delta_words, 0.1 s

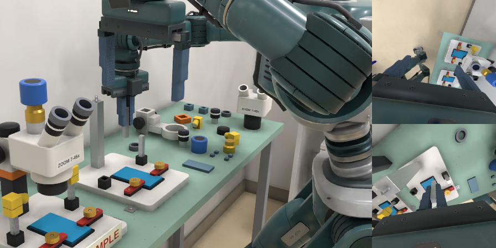R -132 411 1119, 0 100 0, 70 0 71, 11. L -56 189 668, -1 100 0, -87 -1 48, 110. Base. Camera 541, 2 35 94, 100 -4 0

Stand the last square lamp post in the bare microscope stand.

R left 17 down 14 near 50 ccw 7 close 11 L right 0
